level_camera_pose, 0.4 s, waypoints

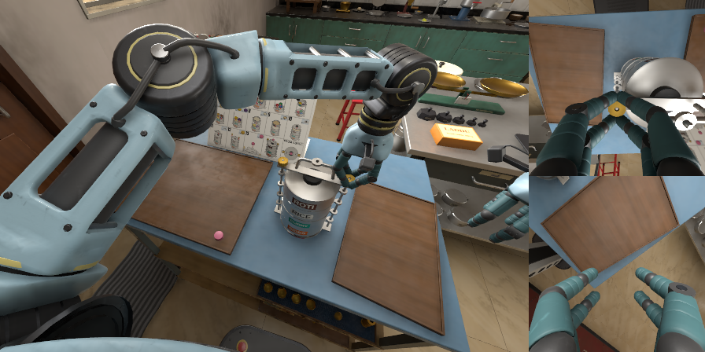R 441 350 197, 0 100 0, 85 0 53, 48, tips 19 -32 131, 19 32 131, -19 33 131, -19 -32 131. L 193 343 305, 0 100 0, -92 0 38, 0, tips 19 6 132, 19 -6 132, -19 -7 132, -19 6 132. Base. Head 16 48. Camera 582, 0 75 67, 100 0 0
R610588299500600500585500553048t500500500i500500500m500500500r500500500 L548586326500600500408500538000t500500500i500500500m500500500r500500500 B500500500 E500500

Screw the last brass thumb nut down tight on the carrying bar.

R610588299500600500585500553049m500501500 L548586326500600500417500556000t500486492i500522487m500522488r500479488
